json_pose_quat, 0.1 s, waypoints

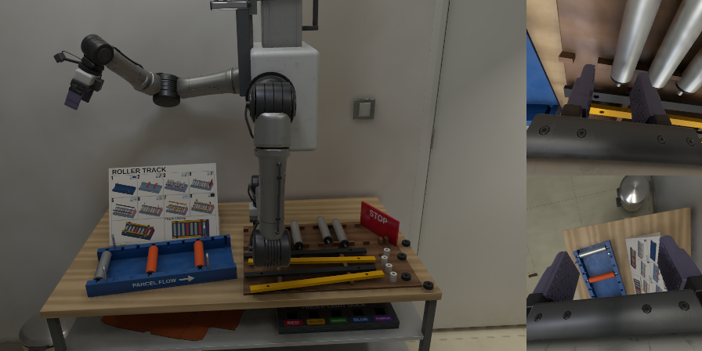R 635 -90 539, 50 0 -87, 0 -100 0, 94. L 63 -33 75, 0 0 -100, -100 -1 0, 43. Base. Camera 95 1270 810, -2 -93 -37, -100 4 -3
{"right": {"position": [0.635, -0.090, 0.539], "rotation": [0.001, -0.966, 0.002, -0.257], "gripper": 0.094}, "left": {"position": [0.063, -0.033, 0.075], "rotation": [0.000, -0.710, 0.704, -0.002], "gripper": 0.043}, "base": [0.000, 0.000, 0.000]}

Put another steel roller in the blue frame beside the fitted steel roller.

{"right": {"position": [0.635, -0.090, 0.540], "rotation": [-0.002, -0.967, 0.001, -0.255]}, "left": {"position": [0.052, -0.036, 0.073], "rotation": [0.001, -0.708, 0.706, -0.002]}}
